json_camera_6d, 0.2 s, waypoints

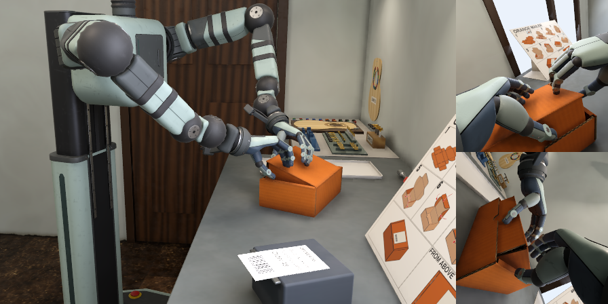R 118 40 1027, 53 80 27, 71 -60 37, 33, tips 13 18 104, 17 64 105, 3 61 105, -11 62 102. L 152 22 1087, -15 92 -37, -83 9 55, 70, tips 12 2 105, 18 -81 105, 4 -82 105, -11 -77 103. Base. Camera 390, 1 -97 -25
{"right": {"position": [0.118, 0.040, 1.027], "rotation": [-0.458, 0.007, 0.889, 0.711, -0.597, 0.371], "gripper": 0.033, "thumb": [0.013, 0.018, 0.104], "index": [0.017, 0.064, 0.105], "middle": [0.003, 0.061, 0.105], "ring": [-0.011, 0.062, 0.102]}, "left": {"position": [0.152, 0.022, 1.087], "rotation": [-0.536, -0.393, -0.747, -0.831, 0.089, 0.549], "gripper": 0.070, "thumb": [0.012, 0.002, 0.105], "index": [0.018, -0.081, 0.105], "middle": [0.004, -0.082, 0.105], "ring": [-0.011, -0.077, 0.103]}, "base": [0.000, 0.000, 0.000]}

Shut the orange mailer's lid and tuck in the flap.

{"right": {"position": [0.113, 0.041, 1.029], "rotation": [-0.493, -0.037, 0.869, 0.782, -0.456, 0.425], "gripper": 0.038, "thumb": [0.013, 0.013, 0.104], "index": [0.018, 0.066, 0.105], "middle": [0.003, 0.066, 0.105], "ring": [-0.011, 0.066, 0.102]}, "left": {"position": [0.152, -0.007, 1.101], "rotation": [-0.557, -0.380, -0.738, -0.813, 0.066, 0.579], "gripper": 0.065, "thumb": [0.013, -0.004, 0.106], "index": [0.017, -0.081, 0.105], "middle": [0.004, -0.081, 0.105], "ring": [-0.011, -0.070, 0.103]}, "base": [0.000, 0.000, 0.000]}
